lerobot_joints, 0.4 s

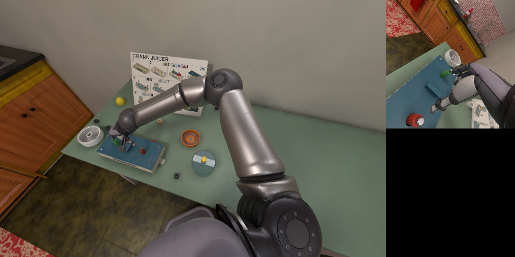R joints 108 12 59 94 -101 -30 44, 502 137 122, 2 2 -100, 64 77 3, 61, tips 13 -11 103, 13 89 104, 5 36 65, -8 34 55. Torso joints 832. Base. Head -22 55. Camera 118 -28 634, 53 -21 -82, -37 -93 0
{"j1.pos": 108.3, "j2.pos": 12.2, "j3.pos": 59.4, "j4.pos": 94.0, "j5.pos": -101.2, "j6.pos": -30.2, "j7.pos": 43.5, "grip.pos": 75, "thumb_x.pos": 12.8, "thumb_y.pos": -10.6, "thumb_z.pos": 103.2, "index_x.pos": 13.1, "index_y.pos": 88.9, "index_z.pos": 103.9, "middle_x.pos": 4.9, "middle_y.pos": 36.2, "middle_z.pos": 65.3, "ring_x.pos": -8.2, "ring_y.pos": 33.5, "ring_z.pos": 55.4, "t1.pos": 832.2, "forward.pos": 0.0, "left.pos": 0.0, "turn_left.pos": 0.0, "pan.pos": -21.9, "tilt.pos": 54.9}

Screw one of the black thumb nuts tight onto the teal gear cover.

{"j1.pos": 109.9, "j2.pos": 19.4, "j3.pos": 58.8, "j4.pos": 98.4, "j5.pos": -102.5, "j6.pos": -31.3, "j7.pos": 44.1, "grip.pos": 50, "thumb_x.pos": 12.8, "thumb_y.pos": 4.3, "thumb_z.pos": 96.6, "index_x.pos": 13.0, "index_y.pos": 74.6, "index_z.pos": 96.6, "middle_x.pos": 4.9, "middle_y.pos": 36.2, "middle_z.pos": 62.9, "ring_x.pos": -8.2, "ring_y.pos": 33.3, "ring_z.pos": 55.4, "t1.pos": 832.7, "forward.pos": 0.0, "left.pos": 0.1, "turn_left.pos": 0.0, "pan.pos": -21.8, "tilt.pos": 54.8}
